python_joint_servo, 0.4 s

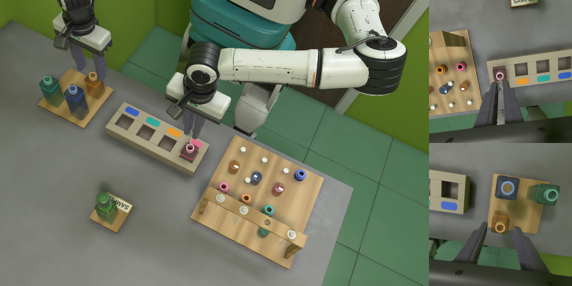R joints 83 60 -84 118 -93 92 -126, 399 -257 113, 0 0 -100, 6 -100 0, 52. L joints 114 23 -112 100 -69 75 -106, 436 75 168, 0 0 -100, 6 -100 0, 11. Torso joints 378. Base. Camera 869 256 1008, -46 -13 -88, -49 86 13
right.servo_j([1.452, 1.046, -1.464, 2.057, -1.621, 1.601, -2.196])
right.gripper.move(0.052)
left.servo_j([1.997, 0.397, -1.951, 1.746, -1.208, 1.312, -1.852])
left.gripper.move(0.011)
torso.move(0.378)
base.move(0.000, 0.000, 0.000)

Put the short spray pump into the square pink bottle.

right.servo_j([1.436, 1.046, -1.472, 2.055, -1.639, 1.585, -2.197])
left.servo_j([1.972, 0.399, -1.966, 1.752, -1.235, 1.289, -1.847])
left.gripper.move(0.008)
